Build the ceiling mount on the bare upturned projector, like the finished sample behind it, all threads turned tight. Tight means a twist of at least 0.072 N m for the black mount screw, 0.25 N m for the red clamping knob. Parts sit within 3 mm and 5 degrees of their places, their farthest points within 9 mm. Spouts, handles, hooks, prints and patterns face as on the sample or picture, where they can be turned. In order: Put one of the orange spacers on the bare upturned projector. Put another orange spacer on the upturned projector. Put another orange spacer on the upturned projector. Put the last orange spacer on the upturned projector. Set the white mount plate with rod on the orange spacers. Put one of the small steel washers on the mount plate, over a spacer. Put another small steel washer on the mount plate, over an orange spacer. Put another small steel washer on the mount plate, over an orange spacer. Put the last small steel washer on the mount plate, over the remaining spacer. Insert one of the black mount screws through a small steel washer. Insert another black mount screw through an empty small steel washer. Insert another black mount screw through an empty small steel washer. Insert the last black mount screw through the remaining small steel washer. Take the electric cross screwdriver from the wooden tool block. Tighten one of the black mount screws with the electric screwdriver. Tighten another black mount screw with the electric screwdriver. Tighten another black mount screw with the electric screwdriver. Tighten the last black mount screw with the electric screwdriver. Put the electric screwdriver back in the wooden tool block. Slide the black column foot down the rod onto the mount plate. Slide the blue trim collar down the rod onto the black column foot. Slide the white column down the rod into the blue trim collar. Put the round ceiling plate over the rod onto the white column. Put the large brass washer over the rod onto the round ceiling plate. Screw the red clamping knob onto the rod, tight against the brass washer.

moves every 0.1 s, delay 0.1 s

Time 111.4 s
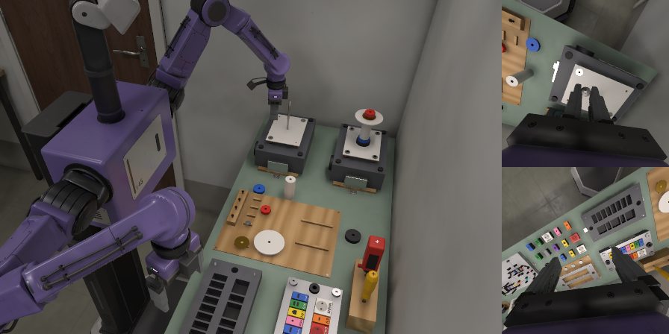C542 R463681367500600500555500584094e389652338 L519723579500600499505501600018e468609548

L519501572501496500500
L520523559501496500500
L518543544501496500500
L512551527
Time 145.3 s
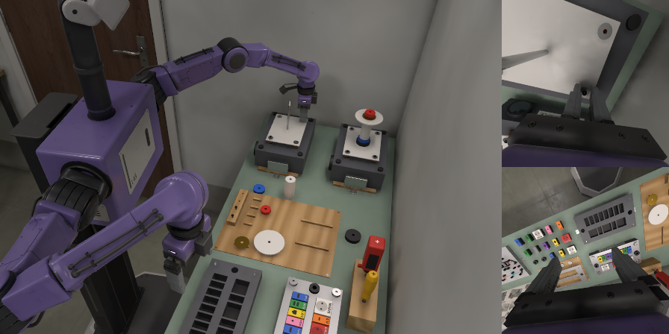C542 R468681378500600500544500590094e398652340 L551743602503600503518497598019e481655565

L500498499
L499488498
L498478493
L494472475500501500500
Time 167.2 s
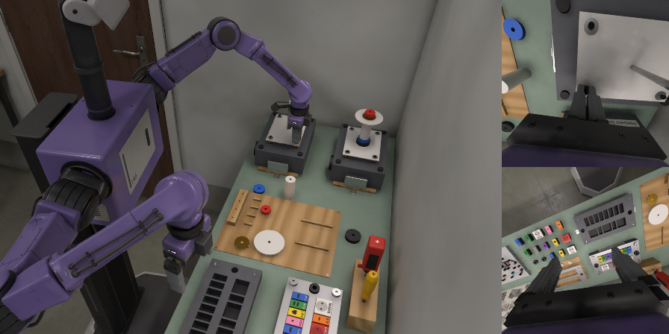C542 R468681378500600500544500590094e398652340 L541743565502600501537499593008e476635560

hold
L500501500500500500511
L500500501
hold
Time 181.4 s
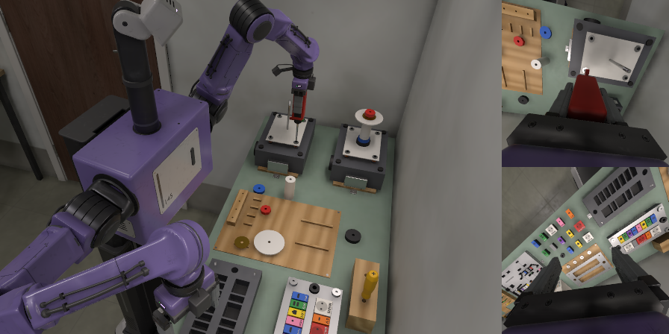C542 R471681350500600500568500574094e393652333 L540706565500600501527499596047e498604510

hold
hold
hold
hold
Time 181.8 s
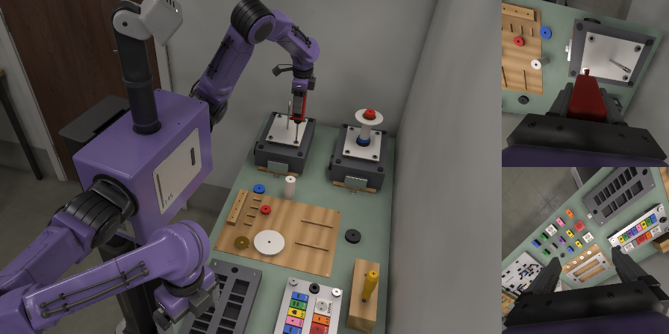C542 R471681349500600500568500574094e393652333 L540706565500600500527500596047e499604510

L500508500
hold
hold
hold
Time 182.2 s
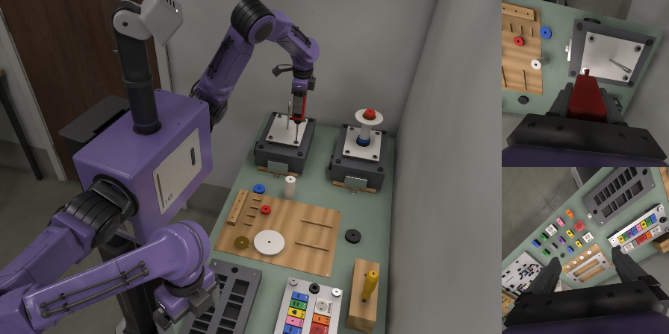C542 R471681349500600500568500574094e393652333 L540706565500600501527499596047e499604510

hold
L501507501
hold
hold
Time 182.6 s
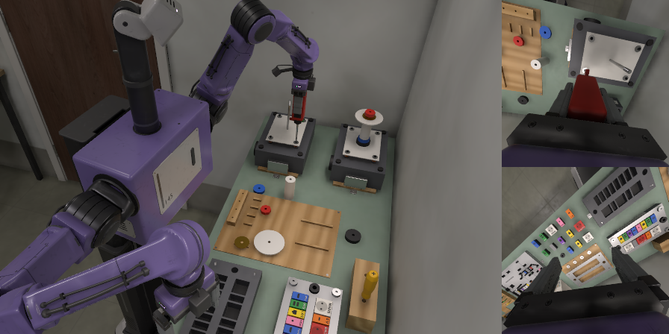C542 R471681350500600500568500574094e393652333 L540706565500600501527499596047e499604510

hold
L501507501
L501507500
hold
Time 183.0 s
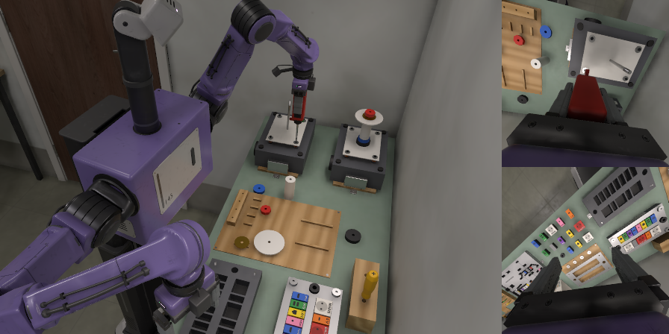C542 R471681350500600500568500574094e393652333 L540706565500600500525500597047e499604510

hold
hold
hold
L500503500
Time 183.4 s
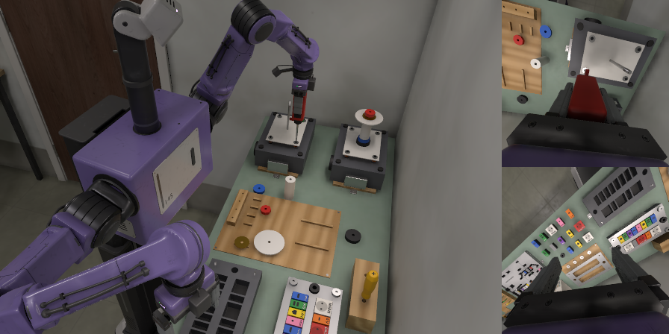C542 R471681350500600500568500574094e393652333 L540706565500600500526500597047e499604510

L500499501
L500497501500500500500e501500496
L501495501500497500500e502501496
L504489504
L509482510500498500500
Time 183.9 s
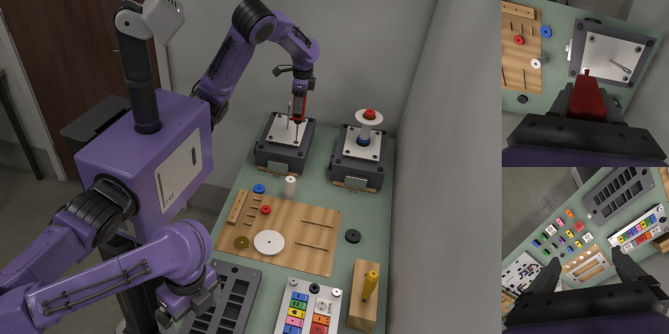C542 R471681350500600500568500574094e393652333 L540706565500600500525500597047e499604509

L521482523
L531488536500501500500
L533496551500502501500
L528500562e526522548
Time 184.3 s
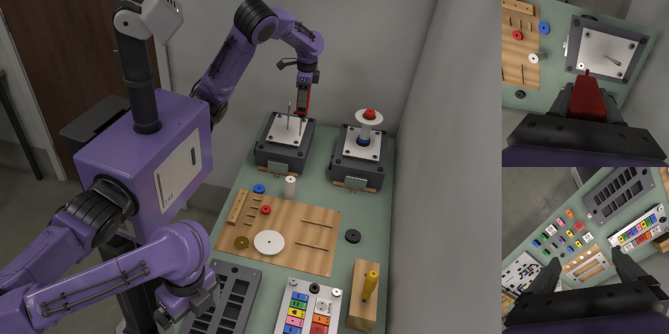C542 R471681349500600500568500574094e393652333 L545701570500600500524500597047e501605513

L516502567500502500500e520523550
L505501567501502500500
L497500558
L494500546501502500500
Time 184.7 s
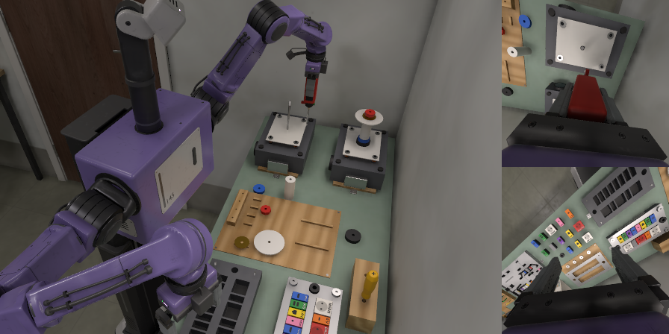C542 R472681350500600500568500574094e393652333 L552702589499600499526501597047e508612528

L495500529
L497500516
hold
hold
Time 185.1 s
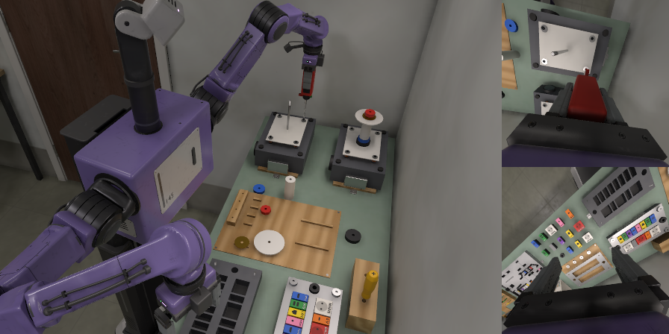C542 R471681350500600500568500574094e393652333 L551702601499600500528501596047e509615536

hold
hold
hold
L500503499
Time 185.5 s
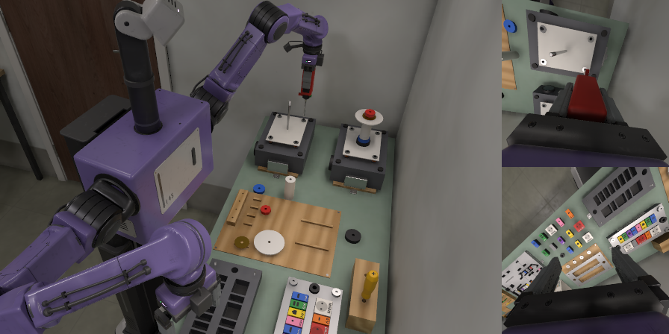C542 R471681350500600500568500574094e393652333 L551702601499600500528500596047e509616536

L500506499
L500508499
L500507499
L500507500
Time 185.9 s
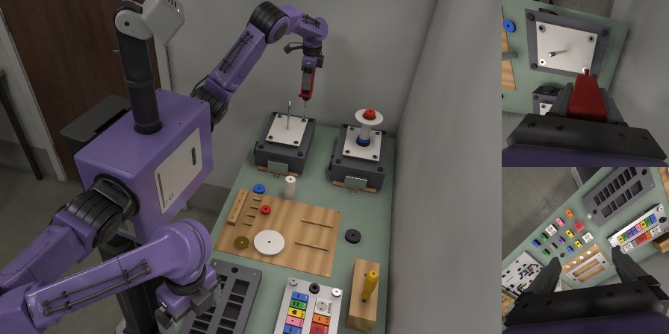C542 R471681350500600500568500574094e393652333 L551704601499600500528500596047e509616537

L500506500
hold
hold
L500505500
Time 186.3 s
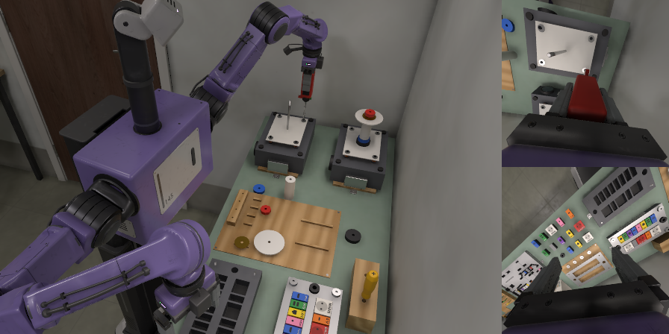C542 R471681350500600500568500574094e393652333 L551705601499600500528500596047e510616537

hold
hold
hold
hold
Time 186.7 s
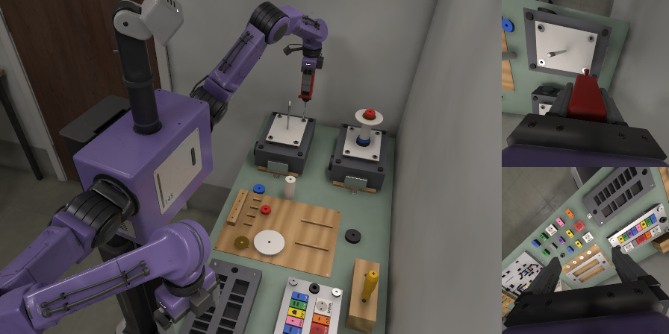C542 R471681350500600500568500574094e393652333 L551705601499600500528500596047e510616537

hold
hold
hold
L500506500
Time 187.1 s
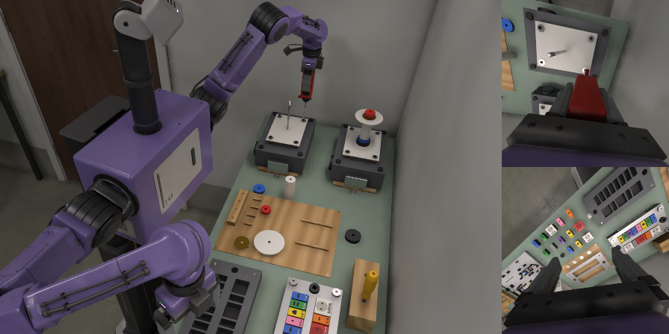C542 R471681350500600500568500574094e393652333 L551705601499600500528500596047e510616537

L500508500
hold
hold
L500509501
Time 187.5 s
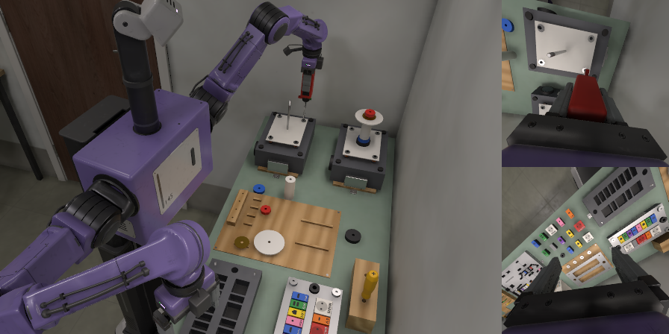C542 R471681349500600500568500574094e393652333 L551705601499600501528500596047e510617537

hold
hold
hold
hold
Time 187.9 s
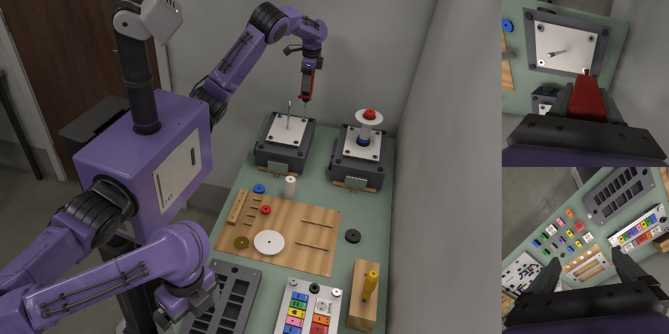C542 R471681349500600500568500574094e393652333 L551705601499600501528500596047e510617537

hold
hold
hold
hold
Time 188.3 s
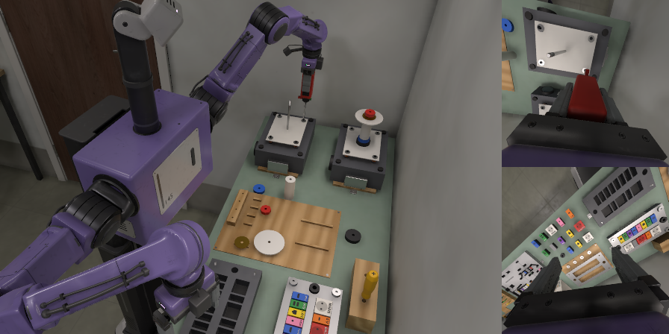C542 R471681349500600500568500574094e393652333 L551706601499600501528500596047e510617537

L500508501
hold
L500508501
hold
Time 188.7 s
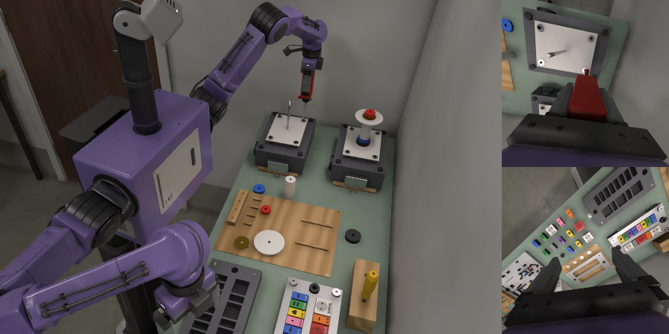C542 R471681349500600500568500574094e393652333 L551706601499600500528500596047e510617537

hold
L500508500
hold
hold
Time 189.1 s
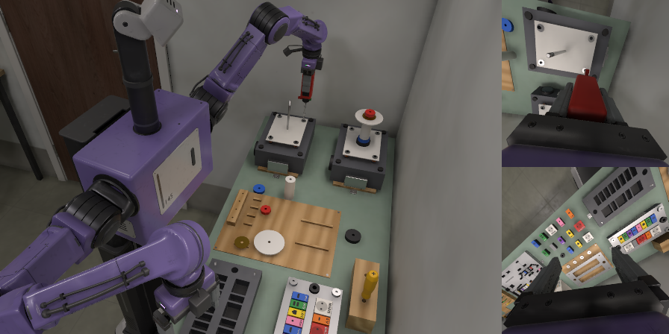C542 R471681349500600500568500574094e393652333 L551706601499600500528500596047e510617537

hold
L500507501
hold
hold
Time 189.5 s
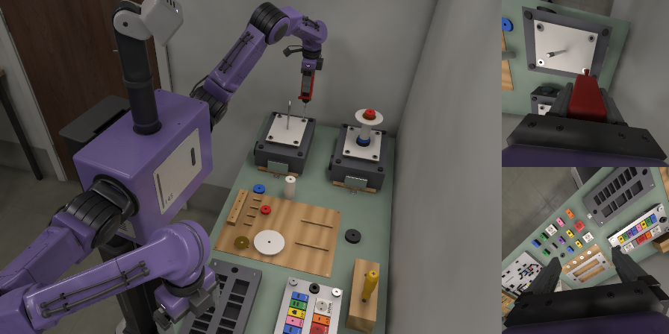C542 R471681349500600500568500574094e393652333 L551706601499600501527500596047e510617537

hold
hold
hold
hold
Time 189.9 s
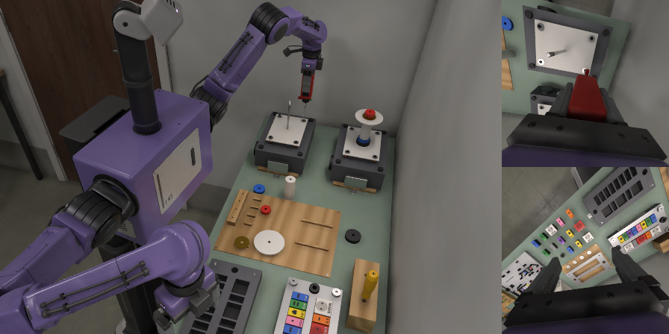C542 R471681349500600500568500574094e393652333 L551706601499600500526500597047e510617537

hold
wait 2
L500502501
L500498501
L500497500499499500500
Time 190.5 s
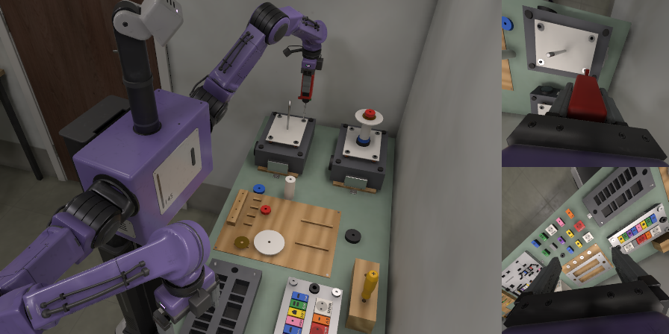C542 R471681349500600500568500574094e393652333 L551706601499600500526500596047e510617537

L500495500500497500500
L496490501500497500500
L489484502
L473483506500500500500e493491494
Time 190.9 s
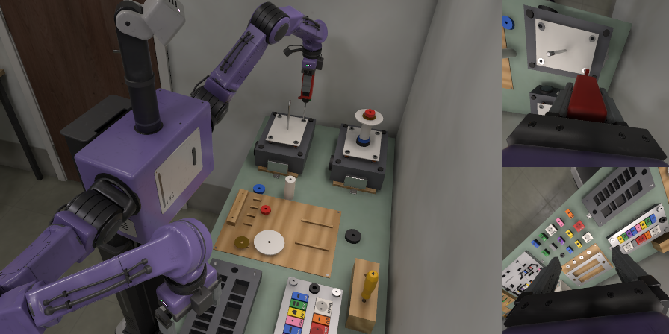C542 R471681350500600500568500574094e393652333 L551706601499600500525501597047e510616537

L457488510500501500500e494491492
L447495514500502500500e497493492
L445499516500503500500e496494495
L451500514e499497497
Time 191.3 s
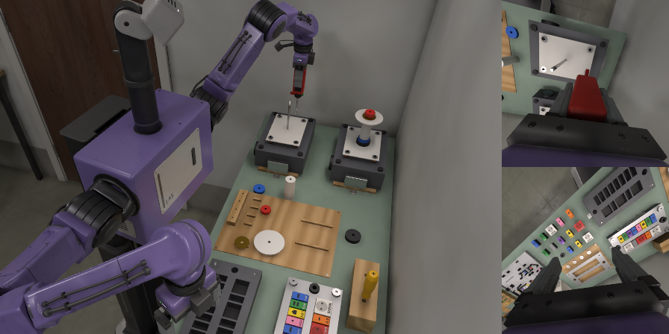C542 R471681350500600500568500574094e393652333 L541702604499600500525500597047e507614535

L461500510500502500500e502500497
L475499506e503502497
hold
hold
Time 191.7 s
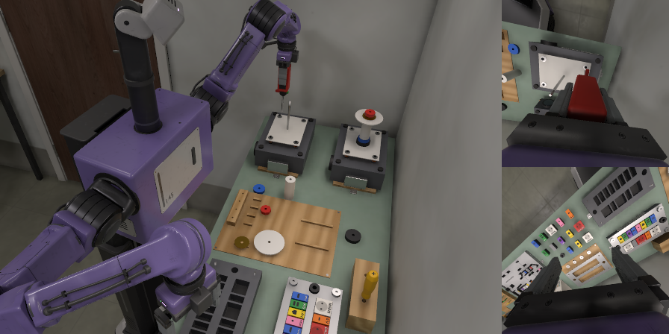C542 R471681350500600500568500574094e393652333 L528702608499600500527501596047e507613534

hold
hold
hold
hold
hold
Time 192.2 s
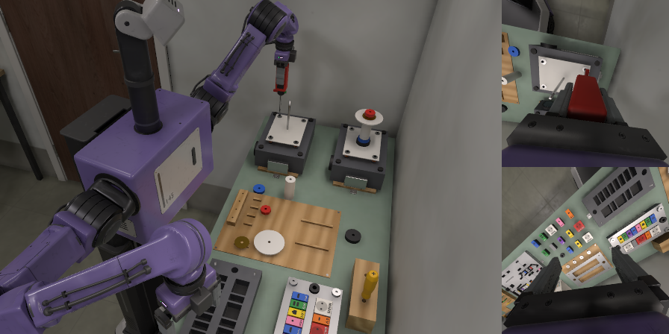C542 R471681350500600500568500574094e393652333 L527702608499600500527501596047e508614534

L500502499
L500506500
L500508500
L500508500
L500507499
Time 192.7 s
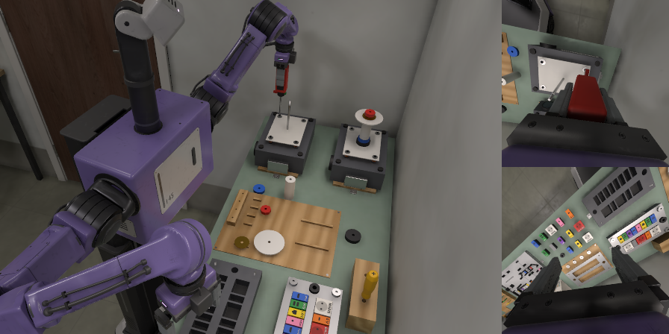C542 R471681350500600500568500574094e393652333 L527704608499600500528501596047e508614534

L499506499
hold
hold
hold
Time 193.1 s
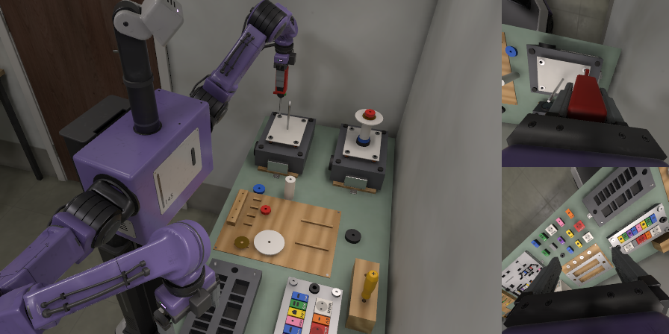C542 R471681349500600500568500574094e393652333 L527705608500600500527500596047e508614535

hold
hold
hold
hold
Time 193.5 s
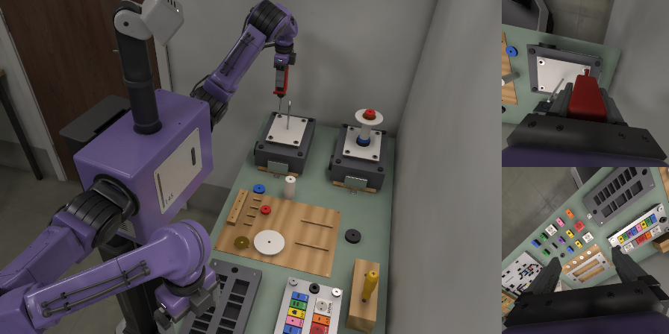C542 R471681350500600500568500574094e393652333 L527705608500600500527500596047e508614535

hold
L500506500
L500508500
hold
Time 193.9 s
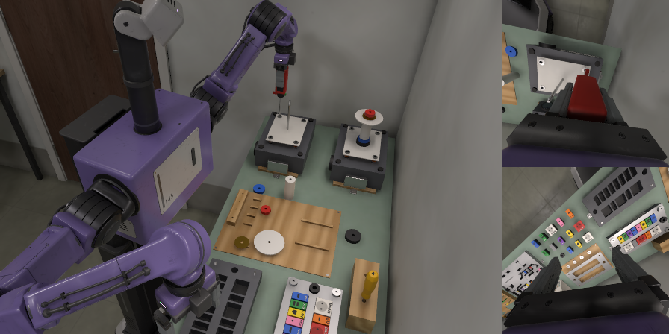C542 R471681350500600500568500574094e393652333 L527705608500600500527500596047e508614535

L500509500
hold
hold
hold
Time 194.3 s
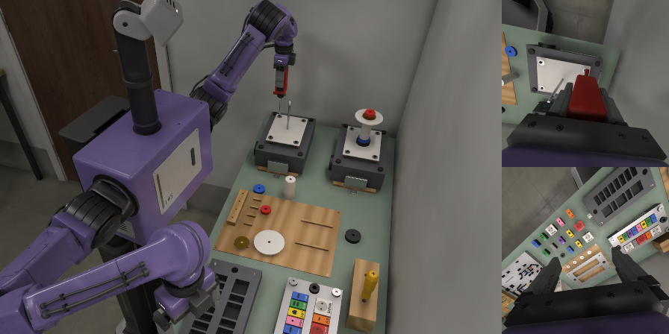C542 R471681349500600500568500574094e393652333 L527705608500600501527499596047e508614535

hold
hold
hold
L501509501
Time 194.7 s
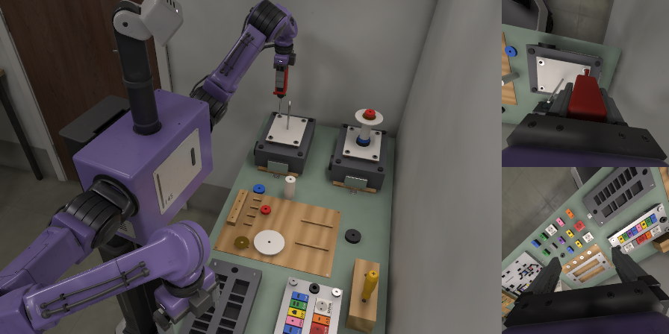C542 R471681349500600500568500574094e393652333 L527706608500600500527500596047e508614535

hold
hold
hold
hold
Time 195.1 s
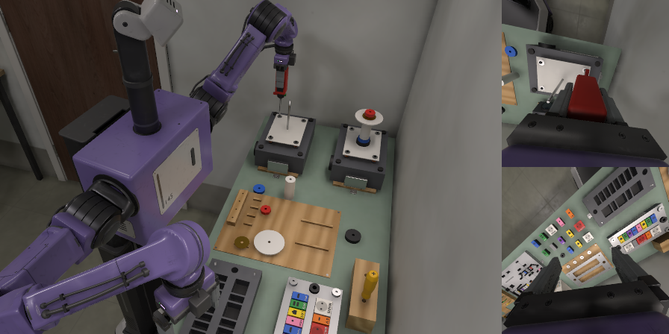C542 R471681349500600500568500574094e393652333 L527706608500600500527500596047e508615535

hold
L500508500
L500508500
hold
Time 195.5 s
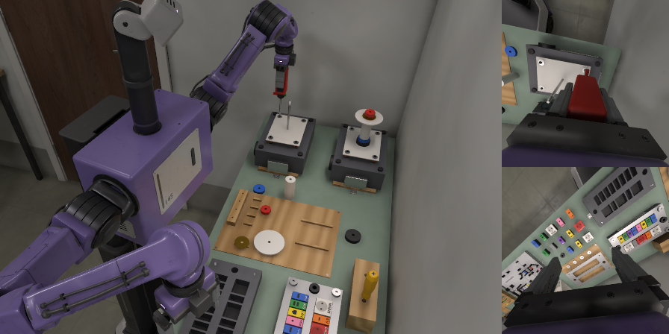C542 R471681349500600500568500574094e393652333 L527706608500600500527500596047e508615535

hold
hold
hold
hold
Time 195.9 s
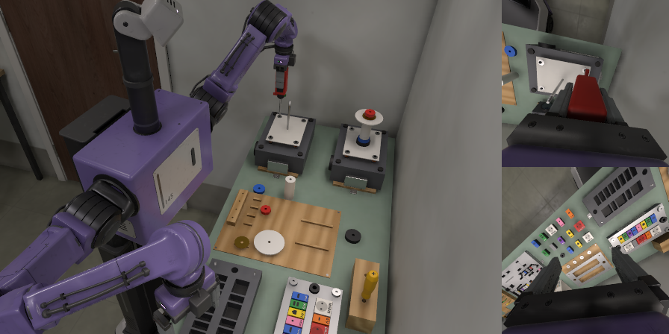C542 R471681349500600500568500574094e393652333 L527706608500600500527500596047e508615535

hold
hold
L501507500
hold
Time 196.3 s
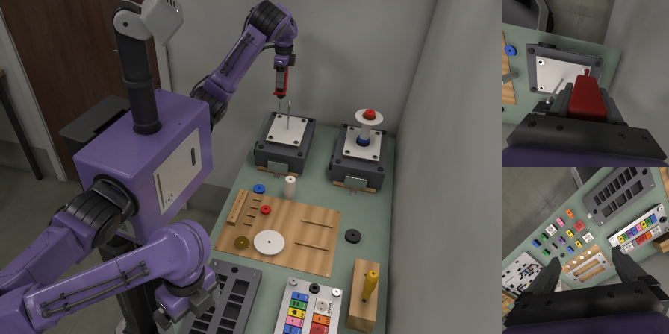C542 R471681350500600500568500574094e393652333 L527706608500600500526500597047e508615535

hold
L500507500
hold
hold
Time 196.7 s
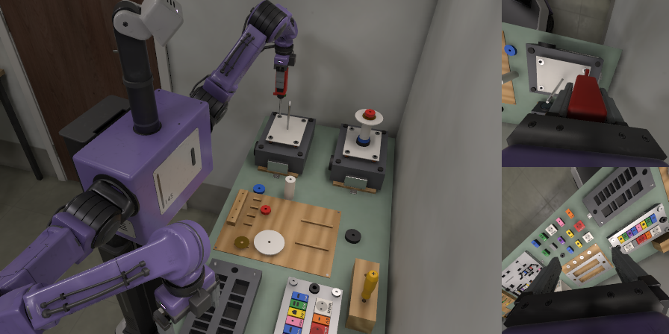C542 R471681349500600500568500574094e393652333 L527706608500600500526500597047e509615535

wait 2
L501502500
L501499500
L501497500499499500500
L500496499499497500500
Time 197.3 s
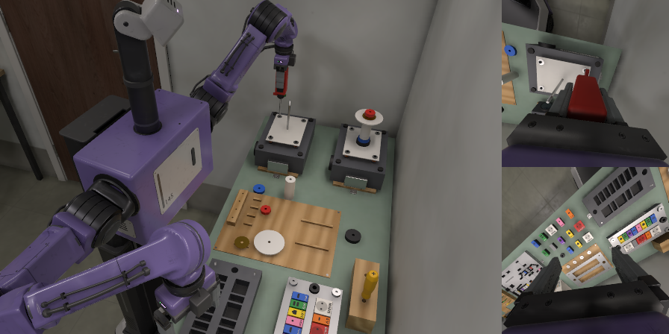C542 R471681350500600500568500574094e393652333 L527706608499600500526500596047e508615535

L499490495
L496484487
L492483470e495486472
L486487454500501500500e493482459
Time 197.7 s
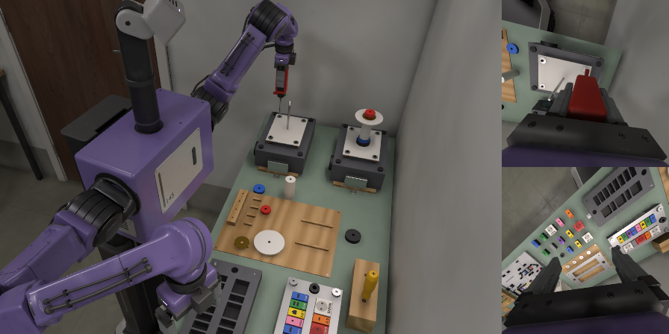C542 R471681350500600499568500574094e393652333 L526704607500600500524501597047e508614534

L483494443e491482449
L482498437500502500500e487482446
L482500436500502500500e484485445
L482501438499502500500e483488447
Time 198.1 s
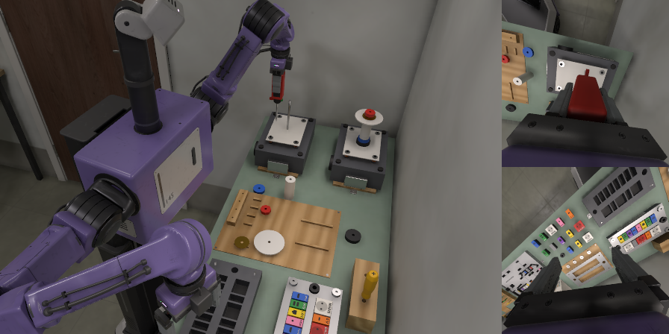C542 R471681350500600500568500574094e393652333 L522702590500600500525500597047e505608520

L484501447499502500500
L487501458
L492500473
L496500486
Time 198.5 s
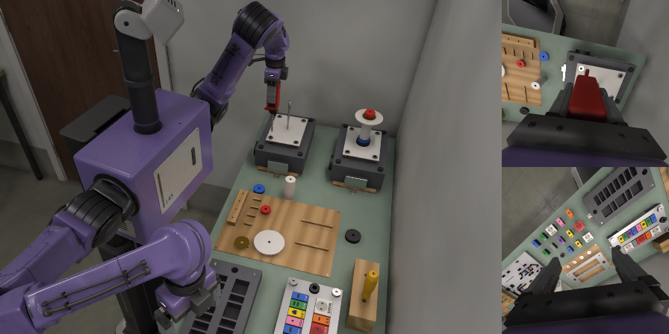C542 R471681350500600500568500574094e393652333 L517702574500600500527500596047e500605506

hold
hold
hold
hold
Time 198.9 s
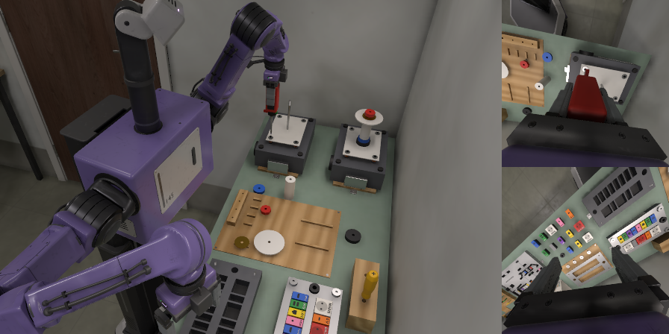C542 R471681350500600500568500574094e393652333 L516703572500600499527501596047e499604503

hold
L499502499
L499506500
L499508500
L500508500
L500506500
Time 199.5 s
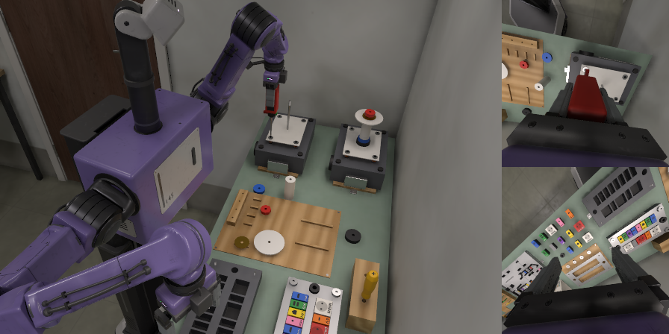C542 R471681350500600500568500574094e393652333 L516704572500600499527501596047e499605503

L500505500
L500505499
hold
hold
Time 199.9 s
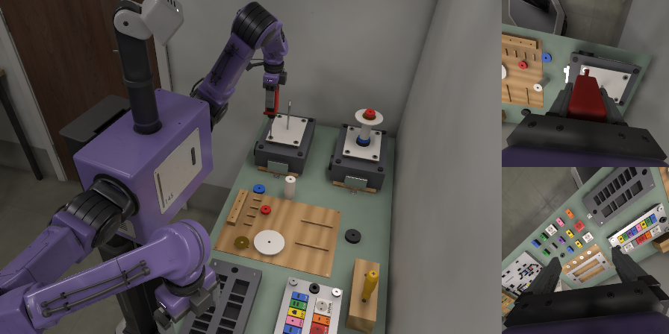C542 R471681350500600500568500574094e393652333 L516705572500600500527500596047e499605504

hold
hold
hold
hold
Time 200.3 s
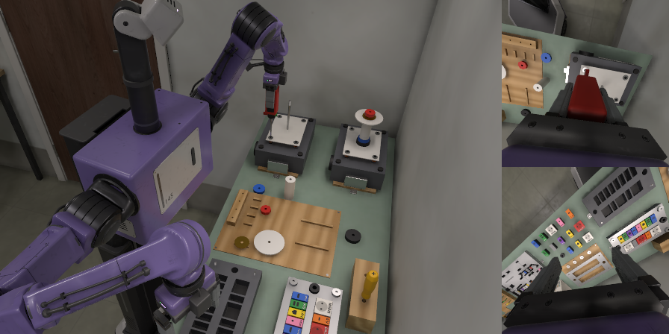C542 R471681350500600500568500574094e393652333 L516705572500600500527500596047e500605504

hold
L500504500
L500505500
L500507500
